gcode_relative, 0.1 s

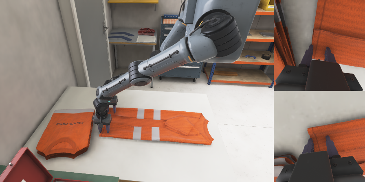R 525 -99 17, 1 0 -100, -100 1 -1, 38. L 529 84 17, 0 0 -100, -100 1 0, 37. Base. Camera 251 829 869, 8 -81 -58, -100 -9 0

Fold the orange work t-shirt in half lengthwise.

T1 G91 G1 X-0.8 Y-0.2 Z0.0 A-0.1 B0.1 C0.0 S28.3
T2 G91 G1 X-0.7 Y-0.2 Z0.0 A-0.2 B0.1 C0.1 S30.3
